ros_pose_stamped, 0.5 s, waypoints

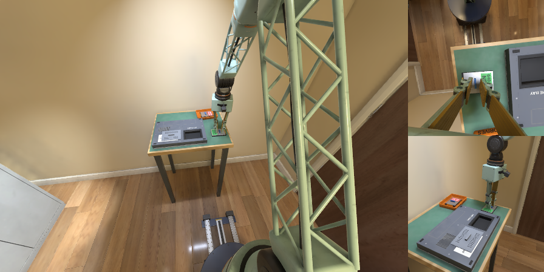R 764 -9 35, 0 0 -100, 24 97 0, 24. Camera 63 198 627, 73 -10 -67, -14 -99 0
pose: {position: {x: 0.7637, y: -0.0086, z: 0.0345}, orientation: {x: 0.123, y: 0.992, z: -0.001, w: 0.001}}
gripper: {position: 0.0240}

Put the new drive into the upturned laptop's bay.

pose: {position: {x: 0.7638, y: -0.0086, z: 0.0353}, orientation: {x: 0.123, y: 0.992, z: -0.001, w: 0.001}}
gripper: {position: 0.0000}
